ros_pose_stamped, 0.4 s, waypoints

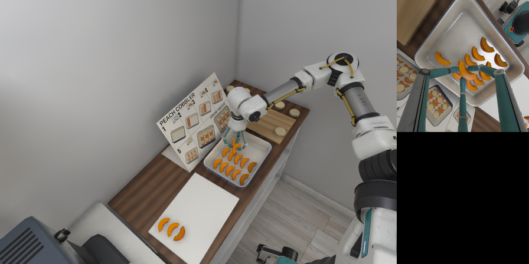R 519 -310 88, 0 1 -100, -10 100 1, 25, tips 0 -18 199, 18 10 199, -16 9 199. Base. Camera 301 315 989, 36 -53 -77, -87 -48 -7
pose: {position: {x: 0.5187, y: -0.3096, z: 0.0877}, orientation: {x: -0.048, y: 0.999, z: 0.004, w: 0.002}}
gripper: {position: 0.0250}
thumb: {thumb_x: 0.0000, thumb_y: -0.0180, thumb_z: 0.1989}
index: {index_x: 0.0181, index_y: 0.0099, index_z: 0.1993}
middle: {middle_x: -0.0157, middle_y: 0.0091, middle_z: 0.1990}
base: {forward: 0.0000, left: 0.0000, turn_left: 0.000}

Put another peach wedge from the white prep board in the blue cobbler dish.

pose: {position: {x: 0.5180, y: -0.3816, z: 0.0523}, orientation: {x: -0.048, y: 0.999, z: 0.001, w: 0.001}}
gripper: {position: 0.0105}
thumb: {thumb_x: 0.0000, thumb_y: -0.0161, thumb_z: 0.1978}
index: {index_x: 0.0124, index_y: 0.0067, index_z: 0.1976}
middle: {middle_x: -0.0110, middle_y: 0.0086, middle_z: 0.1979}
base: {forward: 0.0000, left: 0.0001, turn_left: 0.000}
